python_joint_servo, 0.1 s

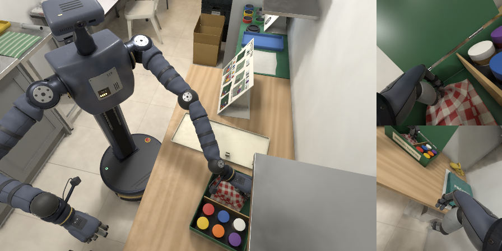R joints 44 73 -48 107 74 -54 6, 526 -343 135, 0 0 -100, 91 42 0, 36, tips 15 21 125, 24 72 126, 6 72 125, -10 40 66, -21 38 59. L joints 73 5 -112 26 33 -38 93, 817 202 27, 35 14 -93, -86 -35 -37, 0, tips 14 -35 123, 23 -48 125, 6 -47 125, -10 -43 56, -22 -42 51. Torso joints 701. Base. Camera 874 -206 1002, -44 40 -81, 67 74 0
right.servo_j([0.767, 1.273, -0.844, 1.869, 1.291, -0.935, 0.104])
right.gripper.move(0.036)
right.move_thumb(0.015, 0.021, 0.125)
right.move_index(0.024, 0.072, 0.126)
right.move_middle(0.006, 0.072, 0.125)
right.move_ring(-0.010, 0.040, 0.066)
right.move_little(-0.021, 0.038, 0.059)
left.servo_j([1.277, 0.091, -1.961, 0.459, 0.571, -0.667, 1.616])
left.gripper.move(0.000)
left.move_thumb(0.014, -0.035, 0.123)
left.move_index(0.023, -0.048, 0.125)
left.move_middle(0.006, -0.047, 0.125)
left.move_ring(-0.010, -0.043, 0.056)
left.move_little(-0.022, -0.042, 0.051)
torso.move(0.701)
base.move(0.000, 0.000, 0.000)

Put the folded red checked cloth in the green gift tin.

right.move_thumb(0.014, 0.021, 0.124)
right.move_index(0.024, 0.073, 0.126)
right.move_little(-0.021, 0.039, 0.059)
left.servo_j([1.276, 0.089, -1.961, 0.455, 0.571, -0.666, 1.616])
left.move_thumb(0.016, -0.046, 0.119)
left.move_index(0.022, -0.050, 0.124)
left.move_middle(0.006, -0.050, 0.122)
left.move_ring(-0.010, -0.041, 0.060)
left.move_little(-0.021, -0.040, 0.054)
